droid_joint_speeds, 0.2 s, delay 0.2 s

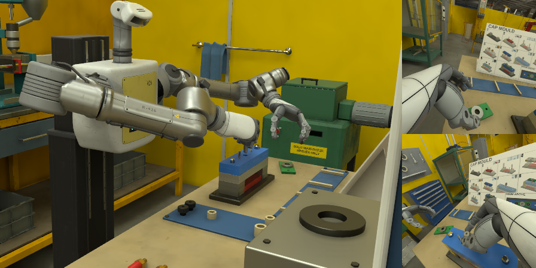R joints 79 89 -87 117 -41 17 -163, 551 -158 147, -14 78 -61, 99 17 0, 3, tips 16 36 134, 17 63 135, 7 49 68, -11 46 60. L joints 48 65 -30 119 -120 61 -91, 597 130 98, 16 -69 -71, -97 -22 0, 68, tips 12 -9 134, 25 -93 136, 6 -93 135, -11 -93 132. Torso joints 567. Base. Camera 963 -1408 484, -39 89 -24, 91 41 3

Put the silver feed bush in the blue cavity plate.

[0.10, -0.03, -0.11, -0.02, -0.10, 0.04, 0.14, 1.00, 0.000, 0.000, 0.000, 0.000, 0.000, 0.000, 0.000, 0.000, 0.000, 0.000, 0.000, 0.000, 0.00, 0.00, 0.00, 0.00, 0.00, 0.00, 0.00, 0.34, 0.000, 0.000, 0.000, 0.000, 0.000, 0.000, 0.000, 0.000, 0.000, 0.000, 0.000, 0.000, 0.000, 0.000, 0.000, 0.00]
